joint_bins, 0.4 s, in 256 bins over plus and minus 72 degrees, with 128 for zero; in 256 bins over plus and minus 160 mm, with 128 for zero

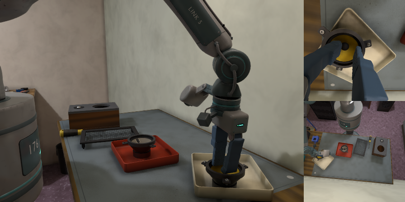R joints 13 58 85 8 40 -26, 639 -112 865, -2 10 -100, -12 99 10, 30. Torso joints 280. Base. Camera 365 -644 1140, 18 96 -19, 98 -19 -2

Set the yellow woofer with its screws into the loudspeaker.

128 128 128 128 128 128 131 128 128 128 128
